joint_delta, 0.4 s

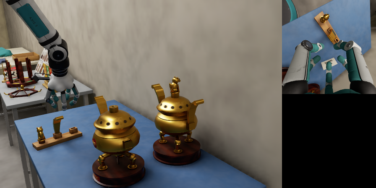R joints -49 28 117 46 28 -24, 336 449 214, -11 39 -91, 84 53 12, 54, tips 0 -35 147, 33 -11 147, 20 28 147, -21 28 146, -33 -11 147. Torso joints 777. Base. Camera 590 -800 587, 6 96 -28, 100 -8 -6

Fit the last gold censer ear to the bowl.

R510624435682583332499t500499500i500500500m500500501r500500500l500500499 B500500500
